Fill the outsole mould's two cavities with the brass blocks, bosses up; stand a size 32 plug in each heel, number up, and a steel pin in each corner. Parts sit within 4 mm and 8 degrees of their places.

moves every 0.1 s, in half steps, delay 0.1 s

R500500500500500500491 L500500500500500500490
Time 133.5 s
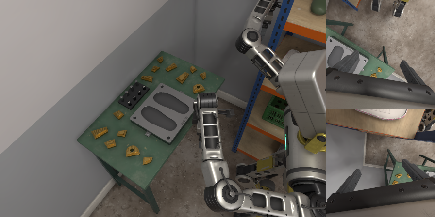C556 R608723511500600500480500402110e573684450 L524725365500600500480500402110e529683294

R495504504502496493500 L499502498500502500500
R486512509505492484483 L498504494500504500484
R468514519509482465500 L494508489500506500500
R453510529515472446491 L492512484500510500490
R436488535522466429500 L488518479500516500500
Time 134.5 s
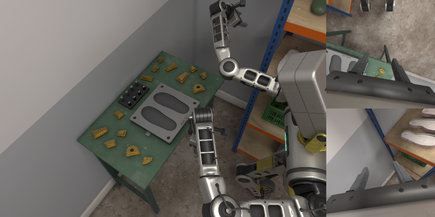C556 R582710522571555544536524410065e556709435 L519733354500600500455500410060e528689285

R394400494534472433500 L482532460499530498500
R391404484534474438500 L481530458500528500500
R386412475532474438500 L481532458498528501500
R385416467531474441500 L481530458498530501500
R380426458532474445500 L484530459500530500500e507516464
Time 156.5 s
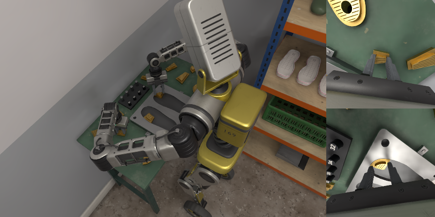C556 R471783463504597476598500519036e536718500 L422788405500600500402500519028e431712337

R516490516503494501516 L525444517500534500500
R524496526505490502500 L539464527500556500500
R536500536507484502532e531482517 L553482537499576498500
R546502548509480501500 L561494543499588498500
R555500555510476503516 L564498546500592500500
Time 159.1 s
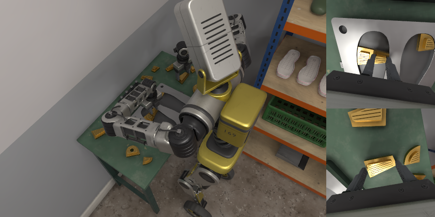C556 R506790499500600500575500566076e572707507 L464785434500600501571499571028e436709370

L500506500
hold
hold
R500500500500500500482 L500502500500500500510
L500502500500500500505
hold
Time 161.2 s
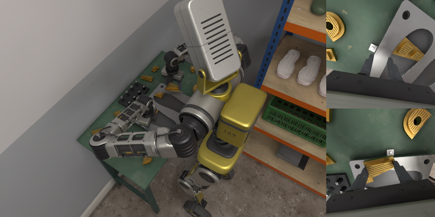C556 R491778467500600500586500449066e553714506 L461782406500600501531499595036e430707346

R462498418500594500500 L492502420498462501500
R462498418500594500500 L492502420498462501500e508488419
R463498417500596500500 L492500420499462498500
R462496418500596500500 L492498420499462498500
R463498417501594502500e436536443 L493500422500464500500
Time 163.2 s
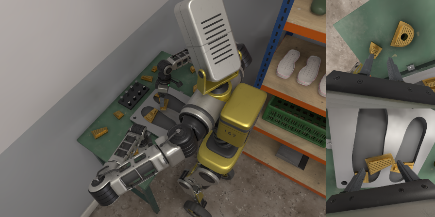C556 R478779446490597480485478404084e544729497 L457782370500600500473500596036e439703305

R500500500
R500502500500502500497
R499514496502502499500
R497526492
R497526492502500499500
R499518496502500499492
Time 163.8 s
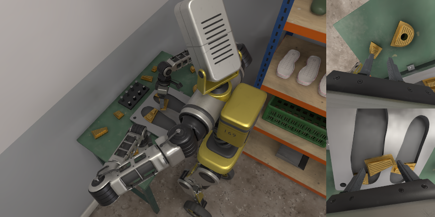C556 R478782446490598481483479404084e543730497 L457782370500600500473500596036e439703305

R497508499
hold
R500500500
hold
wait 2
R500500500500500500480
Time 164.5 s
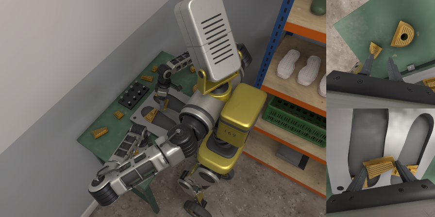C556 R477784445490598481483480403076e543731496 L457782370500600500473500596036e439703305

hold
hold
hold
R500492500
R500476500 L499502498500498500500
R496462495502504499500 L500504494
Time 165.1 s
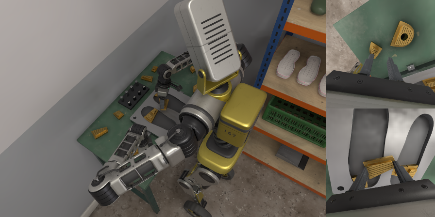C556 R478784445490598481483480403066e543731496 L457782370500600500472500596036e439703305

R493458485504512499500 L501506489500496500500
R488464464507526496500 L500510487500494500500
R479480439512542492500 L499512485500494500500
R474498424516552486500 L497512484500494500500
R473510420516554484500 L497512486500494500500
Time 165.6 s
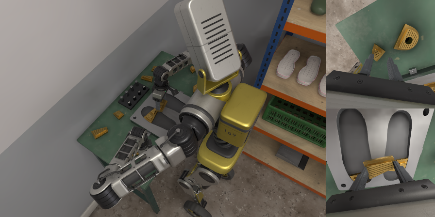C556 R474777436492599491460488409066e533731492 L457784367500600500468500595036e440703302

R479518431513548487500 L499508490500496500500
R488530453508534491500e464516449 L500504494500498500500
R495528474503518497500e485510474 L501502497500498500500
R497514491
R499500498500502500500
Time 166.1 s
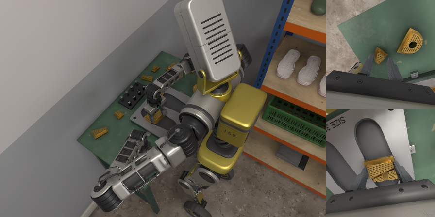C556 R470783423500600500433500426066e518737476 L456786365500600500465500594036e441703300

L500500500
hold
R500500500 L500504500
R500504500499498498500 L499512498
R500508500 L499518498
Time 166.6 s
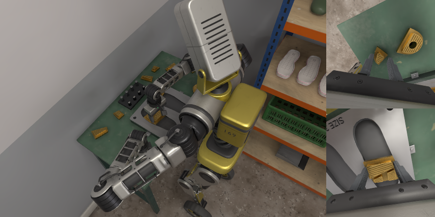C556 R470783423500600500433500426066e518737476 L456787365500600500465500594036e441704301

R500510500 L500520500
R500510500 L500516500500500500494
R500512500 L502512499
R500508500 L500508500
L500504500
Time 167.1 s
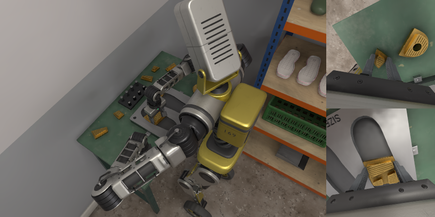C556 R470787423501600500433501426066e519738475 L457791365500600500465500594030e441705302

hold
hold
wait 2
R500502500500500500510 L500500500500500500484
R500502500500500500505
hold
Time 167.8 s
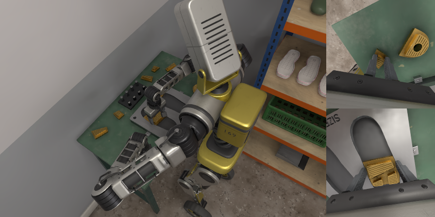C556 R470787423501600500433501426076e519738475 L456791365500600500465500594019e441706302

hold
hold
hold
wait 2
R500492500 L500492500
R500476500 L500478500
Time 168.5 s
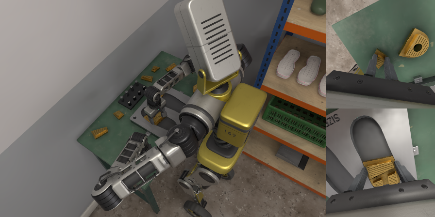C556 R470787423501600500433501426071e519738475 L456791365500600500465500594019e441706302

R503470503500498500500 L500458506500494500500
R510480509500490500500 L501440515500484500500
R522492520500478500500 L501444534500468500500
R534496531500466500500 L500466555500448500500
R548500547500450500500 L500486574500430500500e461512577
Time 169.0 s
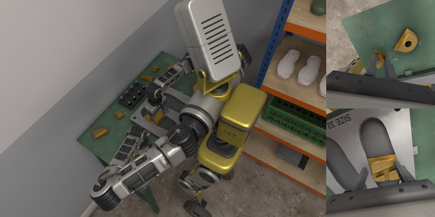C556 R472782425501600500439501421071e520736478 L457780369500600500454500589019e440703302

R562500559500434500500 L501496589500416500500
R576500569500422500500 L501498597500410500500
R583500577500412500500 L502500599500406500500
R589500582500408500500e599444574 L501500597502406499500
R589500582499406498500e606438563 L501498597502406499500
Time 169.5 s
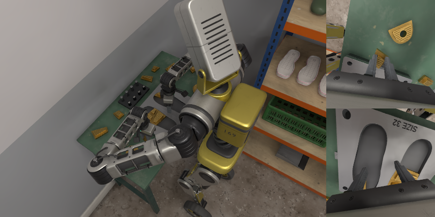C556 R490782441500600500498500400071e537729495 L457779392500600499405500532019e432709326

R589500582499406498500e614436550 L499498597500406500500
R590502584500406500500 L500498599501406502500
R587502580500410500500 L501500597501406502500
R580500574502414499500 L501498597503406501500e519518587
R570500563502426499500 L501500590502410499500e523516579
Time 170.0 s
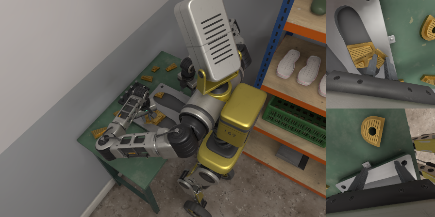C556 R514782463499600500574500433071e569712507 L457779418500600499414499449019e433717351

R555500551500440500500 L500498582503420501500e524512572
R541508539499456498500 L500508563501438502500
R527522525499472498500 L500522542503460501500
R515526514502486499500 L499528522502478499500
R504514505502494499500
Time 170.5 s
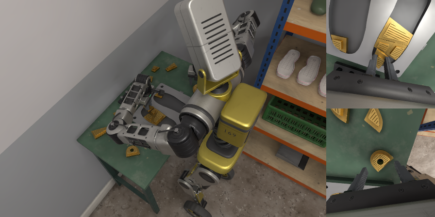C556 R527784475500600499597500476071e587702505 L458781437500600500462500407019e439721368

L498502501
R500500500
hold
R500504500500500500495 L498500501
R500510500 L498504501
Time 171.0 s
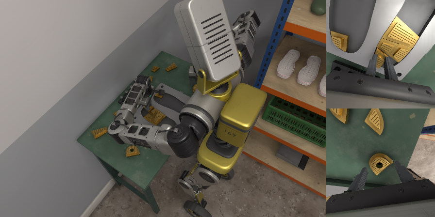C556 R528786476500600500598500479071e587702505 L458783438500600500466500406019e440722369

R500518500 L500508500
R500520500 L500512500
R500518500500502500496 L500514500
R500514500 L500514500
R500508500 L500510500
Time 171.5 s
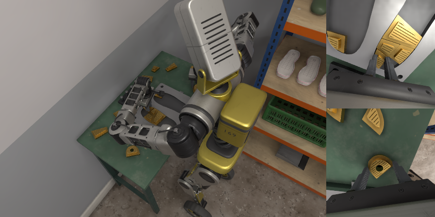C556 R528791476500600500598500478062e586704505 L457786438500600500466500406019e441723369

hold
hold
R500500500500500500480 L501502502500500500510
L501502502500500500505
hold
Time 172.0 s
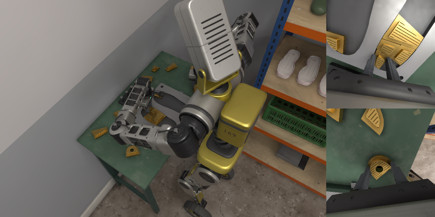C556 R528791476500600500598500478052e586705505 L457787439500600500466500406029e441724369

hold
R500498500 L502496499
R500484500 L502484499
R499468498 L497472499
R493452492501508502500 L493474498
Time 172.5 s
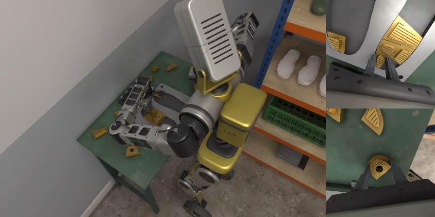C556 R528789476500600500598500478052e586704505 L458785439500600500466500406024e441723369

R487444481500522500500 L489486498500502500506
R474460462500540500500 L480496496498506501500
R464486443500558500500 L469500496498508501510
R454498427500576500500 L456500496500510500500
R448498416498588501500e399556503 L446500495502514499506
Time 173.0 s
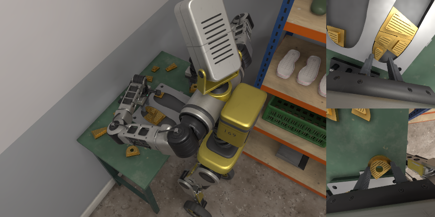C556 R522781466500600500584500446052e581706506 L452782438500600499461499408036e439721368

R445498413498594501500 L439500493500516500500
R445498413500594500500 L434500493500518500500
R445498413498594501500 L432500493500518500500
R444498411498594501500 L432500492501518502500e492484494
R445498413498596501500 L432500492501518502500e492482501
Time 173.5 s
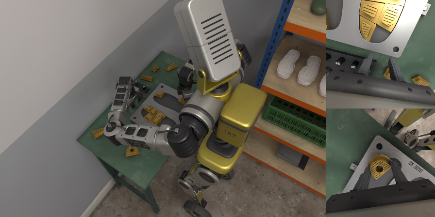C556 R507781443500600500514500401052e553724502 L435782436500600500448500415042e437719365

R445498413500596500500 L432500493500516500500
R445498413500594500500 L437498494500516500500
R445496413498592501500e417532425 L443498494500516500500
R450496422498584501500e419502443 L454500495500512500500
R459498436500570500500e431490454 L465502497500508500500
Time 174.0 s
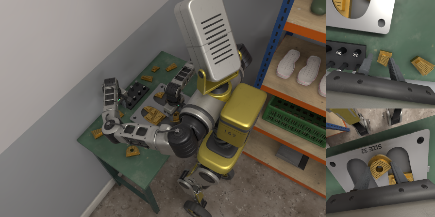C556 R492781420500600500434500425052e530739483 L418782435500600500435500424042e436715366

R472504455500550500500e453490467 L476514498501506502500
R484510472501530502500e476496479 L485526499501504502500
R492508488499514503500e492500490 L494522500
L498508501
hold
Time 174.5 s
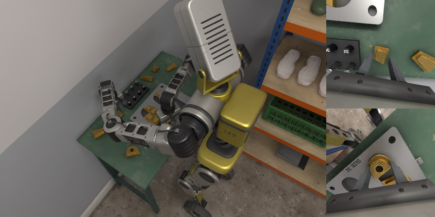C556 R486783411499600500413499450052e519738475 L414786435500600500432500426042e437716368

R502496499500500500500
hold
R500498500
L500502500500500500497
R501502502501502497500 L500508500
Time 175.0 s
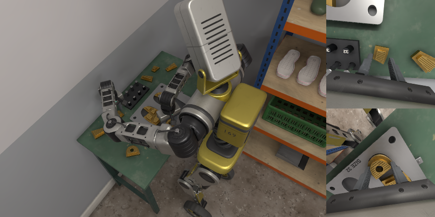C556 R486783411499600500413499451052e519738475 L414786434500600500432500426041e437716368

R500506500 L502514499
R500510500502500499500 L502518499
R500512500 L500518500500500500496
R502512499 L500516500
R502510499 L500512500
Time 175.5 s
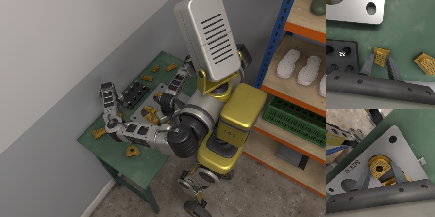C556 R486785411500600501413500451052e519738475 L414790434500600500432500426035e438718369

R502506499 L500506500
hold
hold
R500500500500500500510 L500500500500500500484
R500500500500500500505
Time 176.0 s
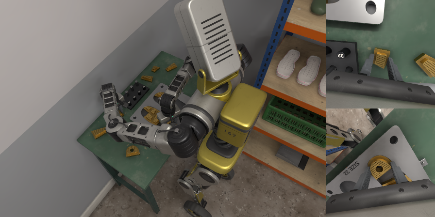C556 R487787411500600500413500451053e520739475 L414791434500600500432500426033e439719369

hold
hold
R500498500 L500498500
R500486500 L500484500
R501472502 L500466500500502500500
R504476511500492500500 L508446504500510500500
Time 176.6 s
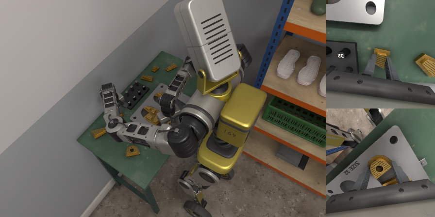C556 R487786411500600501413500451057e519739475 L414790434500600500432500426025e439718369

R508486525500480500494 L520438508500524500500
R517496549500462500500 L537450515500544500500
R525500574500444500492 L556474521500564500500e497484503
R533500598499426498500 L570490527500582500500e501490510
R539500614500414500494 L575496529500590500500e505496521
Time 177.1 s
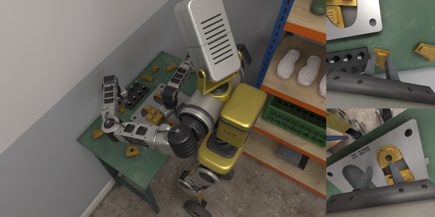C556 R490782421500600500429500430045e524733485 L421779437500600500413500451025e436713367

R541500621500408500500 L577498529500592500500e508498523
R541500621500406500500 L577498529500592500500
R541500619500406500500 L577498529500592500500
R540500617501408497500 L575500527500590500500
R539500616502412499500e596436527 L572500526500588500500
